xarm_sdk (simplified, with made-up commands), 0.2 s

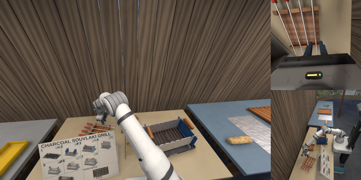R 590 385 91, -1 -1 -100, 97 -25 0, 24. Base. Camera 13 142 799, 84 -8 -54, -9 -100 0
arm.set_servo_cartesian([590.0, 385.1, 91.3, -179.8, 0.5, 75.5])
arm.set_gripper_position(187)
base.move(0.0, 0.0, 0.0)

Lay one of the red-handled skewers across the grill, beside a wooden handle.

arm.set_servo_cartesian([591.3, 387.1, 87.0, -179.8, 0.5, 75.0])
base.move(0.1, 0.0, 0.0)
